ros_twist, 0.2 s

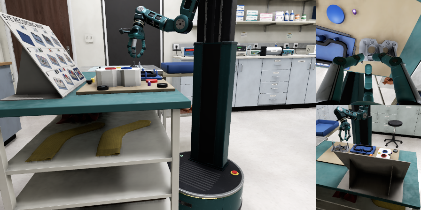R 222 -347 984, 4 -15 -99, -86 -51 4, 24, tips 0 -21 152, 18 10 152, -17 10 153. Base. Camera 1154 508 1014, -78 -58 -26, -59 80 -1

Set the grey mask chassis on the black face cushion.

twist: {linear: {x: -0.101, y: -0.095, z: -0.042}, angular: {x: 0.28, y: 0.04, z: -0.25}}
gripper: {position: 0.025}
thumb: {thumb_x: 0.000, thumb_y: 0.000, thumb_z: 0.000}
index: {index_x: 0.000, index_y: 0.000, index_z: 0.000}
middle: {middle_x: 0.000, middle_y: 0.000, middle_z: 0.000}
cmd_vel: {linear: {x: 0.000, y: 0.000}, angular: {z: 0.00}}
